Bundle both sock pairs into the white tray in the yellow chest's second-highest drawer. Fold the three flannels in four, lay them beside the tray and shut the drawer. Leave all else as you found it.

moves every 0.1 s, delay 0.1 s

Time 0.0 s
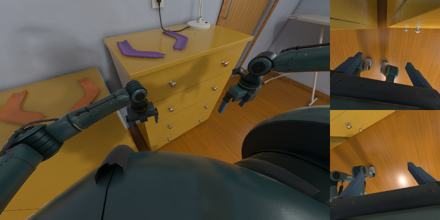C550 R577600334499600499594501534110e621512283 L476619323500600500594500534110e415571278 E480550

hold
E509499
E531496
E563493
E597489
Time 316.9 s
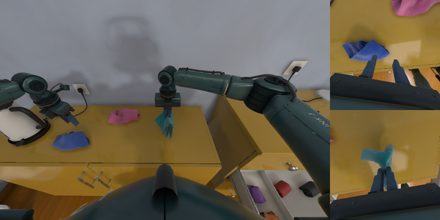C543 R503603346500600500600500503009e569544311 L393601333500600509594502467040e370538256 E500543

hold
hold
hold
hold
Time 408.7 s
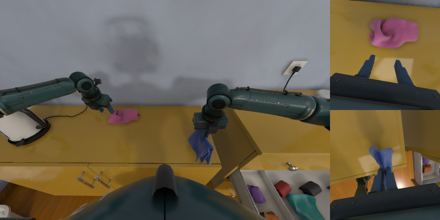C543 R544604317506600504600494501009e612546291 L423605357500597526599504484050e382543280 E500543

hold
R500500500500500499500
hold
hold
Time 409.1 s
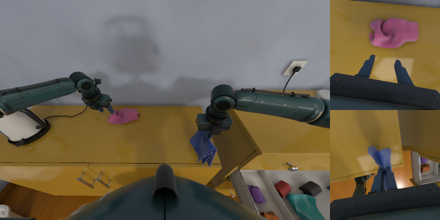C543 R546604316507600504600493501009e613546289 L423606357500597526599504484050e382543280 E500543

hold
hold
hold
hold
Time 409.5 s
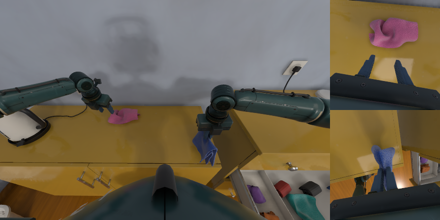C543 R546604316507600504600493501009e613546289 L423606357500597526599504484050e382543280 E500543

hold
hold
hold
hold
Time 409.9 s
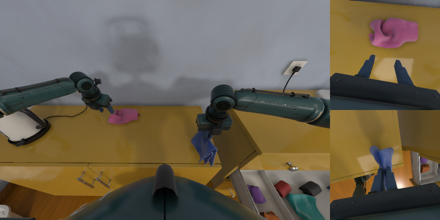C543 R546604316507600504600493501009e613546289 L423606357500597526599504484050e382543280 E500543

hold
hold
hold
hold
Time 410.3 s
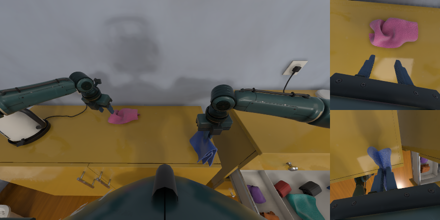C543 R546604316507600504600493501009e613546289 L423606357500597526599504484050e382543280 E500543

hold
hold
hold
hold
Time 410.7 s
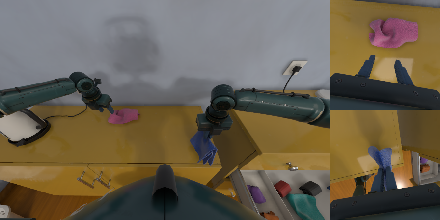C543 R546604316507600504600493501009e613546289 L423606357500597526599504484050e382543280 E500543

hold
hold
hold
hold
